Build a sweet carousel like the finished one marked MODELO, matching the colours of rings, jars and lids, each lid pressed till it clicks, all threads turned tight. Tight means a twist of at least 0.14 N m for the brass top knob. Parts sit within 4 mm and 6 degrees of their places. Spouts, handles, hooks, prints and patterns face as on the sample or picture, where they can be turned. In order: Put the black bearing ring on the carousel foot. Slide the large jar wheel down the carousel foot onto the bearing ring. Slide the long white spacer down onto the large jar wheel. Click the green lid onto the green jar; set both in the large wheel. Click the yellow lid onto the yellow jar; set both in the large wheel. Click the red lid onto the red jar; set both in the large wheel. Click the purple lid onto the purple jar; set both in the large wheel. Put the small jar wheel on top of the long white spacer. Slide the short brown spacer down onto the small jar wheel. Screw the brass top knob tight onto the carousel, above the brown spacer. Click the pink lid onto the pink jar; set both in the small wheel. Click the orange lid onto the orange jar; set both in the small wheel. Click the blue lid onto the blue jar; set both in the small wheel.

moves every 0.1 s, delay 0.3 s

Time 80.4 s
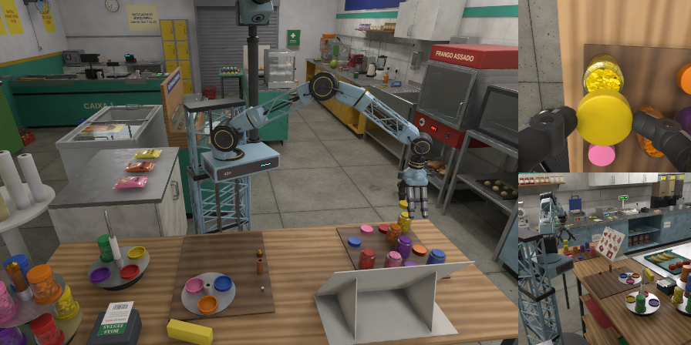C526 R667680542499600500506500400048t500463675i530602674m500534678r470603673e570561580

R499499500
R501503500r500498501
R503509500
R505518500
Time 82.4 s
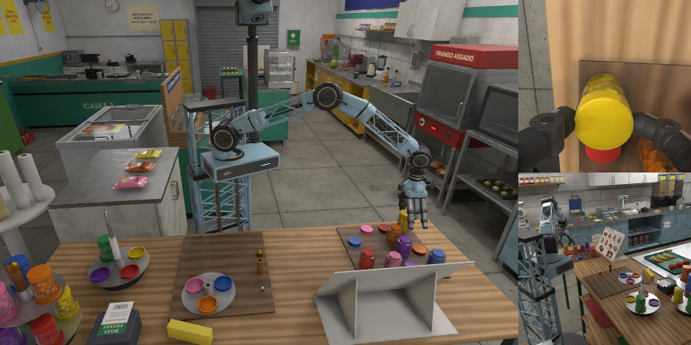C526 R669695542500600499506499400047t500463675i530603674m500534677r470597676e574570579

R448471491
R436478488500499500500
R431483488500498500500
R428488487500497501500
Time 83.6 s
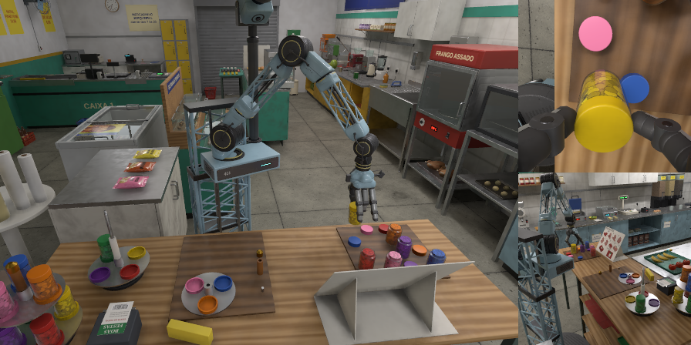C526 R603677531502600499514499401047t500463675i530606671m500534678r470595676e538525575

R428496487501495501500
R428495486501496501500
R428496486500496501500
R428496487500495501500
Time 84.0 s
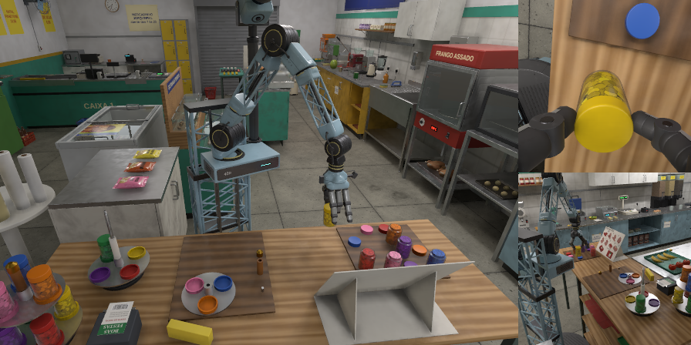C526 R574676526501600499521499402047t500463675i530606671m500534678r470595676e522516572

R428496487500495501500
R428496486500495501500
R428497487500496501500
R428497487500496501500
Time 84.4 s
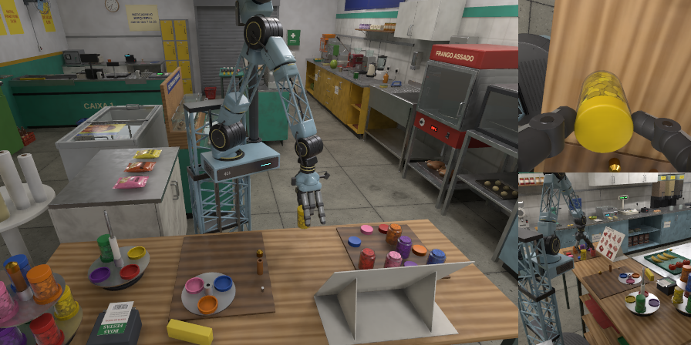C526 R541674520501600500528499404047t500463675i530606671m500534678r470595676e501508569

R428496487500496501500
R429496487500495501500
R430497487500495501500e476496498
R433497487500496501500e480498498
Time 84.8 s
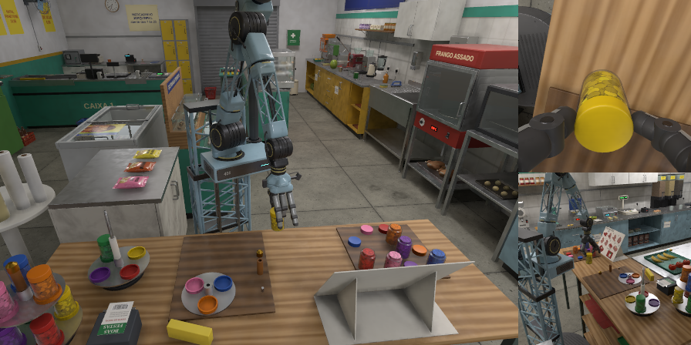C526 R512673515501600500534499406047t500463675i530606671m500534678r470595676e487504568

R434498487500496501500
R434498487500496501500
R434497487500496501500
R434497487500496501500
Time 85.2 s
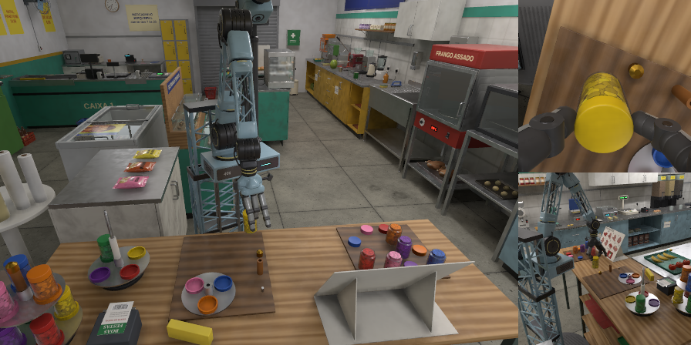C526 R488672511501600500540499408047t500463675i530606671m500534678r470595676e479502568

R433497487500496501500
R431497487500496501500
R431497487500495501500
R431498487500496502500
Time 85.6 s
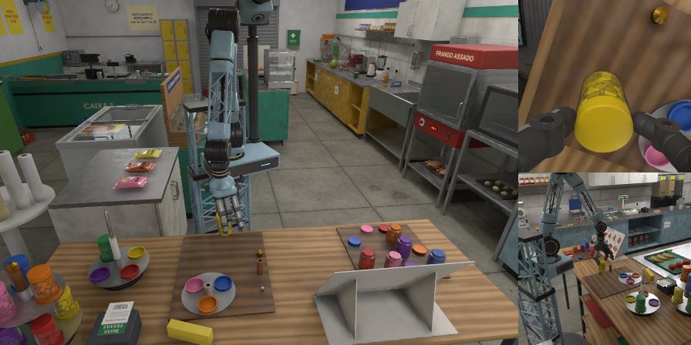C526 R457671506501600500546499411047t500463675i530606671m500534678r470595676e467503564

R430497487499496502500
R428497486500497501500
R427497486500497501500
R428498486500498501500
